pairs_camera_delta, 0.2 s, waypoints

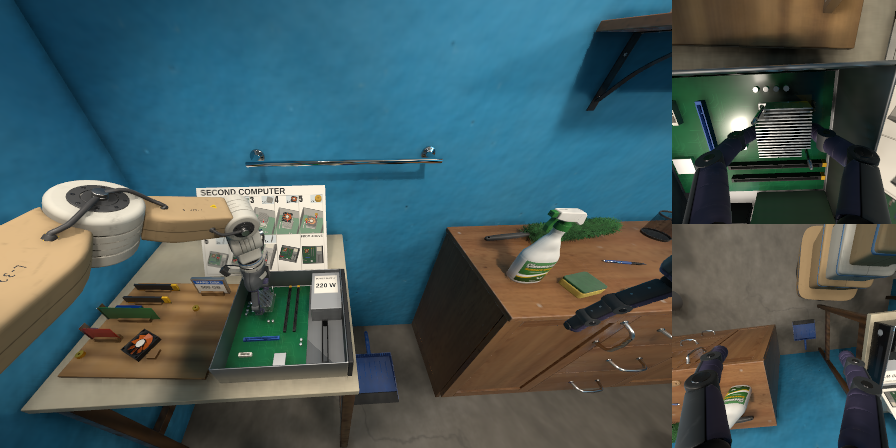R 393 137 291, 0 80 60, -99 -7 9, 126, tips 0 -74 146, 0 74 147. L -212 221 658, 0 80 61, -5 -60 79, 53, tips 0 35 146, 0 -35 146. Base. Camera 1394, 0 -80 -61

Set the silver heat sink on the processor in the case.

R: position x=+0 y=+0 z=+0 rotation rx=+0.1 ry=+0.0 rz=+0.0 index index_x=+0 index_y=+0 index_z=+0 | L: position x=+0 y=+1 z=+2 rotation rx=+0.0 ry=-0.1 rz=-0.1 grip=-15 thumb thumb_x=+0 thumb_y=-17 thumb_z=-4 index index_x=+0 index_y=+25 index_z=-7
